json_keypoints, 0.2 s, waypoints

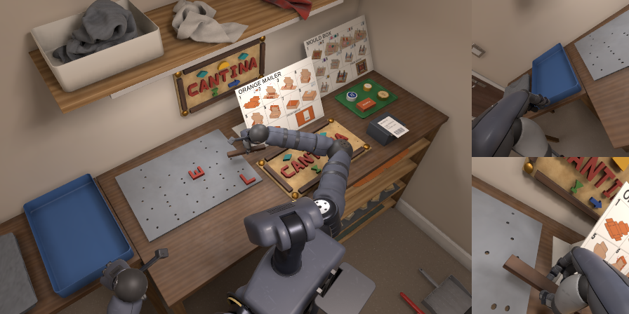R 537 -400 85, 1 1 -100, 85 -53 0, 8, tips 16 31 124, 15 62 125, 7 45 63, -10 42 56, -22 41 51. L 360 300 253, 0 0 -100, -100 0 0, 96, tips 15 12 123, 21 -106 124, 4 -106 125, -13 -107 122, -28 -104 102. Base. Camera -139 368 1246, 45 -46 -76, -74 -67 -3
{"right": {"points": [536.5, -401.2, 204.7, 525.4, -393.2, 84.7, 548.9, -407.6, 84.7], "thumb": [15.5, 30.7, 123.8], "index": [15.4, 61.9, 124.7], "middle": [7.0, 44.7, 63.3], "ring": [-10.3, 41.9, 56.1], "little": [-21.7, 41.4, 51.2]}, "left": {"points": [360.4, 300.3, 372.6, 302.0, 300.3, 252.8, 418.0, 299.9, 252.5], "thumb": [15.1, 12.0, 123.1], "index": [21.1, -105.7, 124.2], "middle": [4.0, -106.2, 125.3], "ring": [-12.5, -106.9, 121.6], "little": [-28.1, -104.4, 102.2]}, "base": [0.0, 0.0, 0.000]}

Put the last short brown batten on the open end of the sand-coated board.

{"right": {"points": [505.6, -443.2, 202.5, 497.9, -435.6, 82.5, 513.4, -448.3, 82.4], "thumb": [17.3, 49.4, 117.3], "index": [18.4, 45.4, 118.7], "middle": [6.9, 44.8, 63.3], "ring": [-10.1, 41.8, 56.5], "little": [-21.3, 41.3, 51.2]}, "left": {"points": [360.6, 300.4, 371.9, 302.6, 300.4, 251.9, 418.6, 300.4, 251.9]}, "base": [-0.1, 0.0, -0.001]}
